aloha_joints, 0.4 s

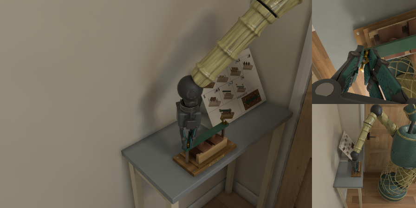R joints 140 -10 27 100 -17 -40 88, 708 90 133, 3 1 -100, -76 -65 -3, 13. Torso joints 644. Camera 301 778 805, 53 -66 -53, -80 -59 -6
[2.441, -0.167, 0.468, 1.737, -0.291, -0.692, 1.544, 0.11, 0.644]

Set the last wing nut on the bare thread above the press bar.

[2.441, -0.166, 0.468, 1.737, -0.291, -0.691, 1.544, 0.35, 0.644]
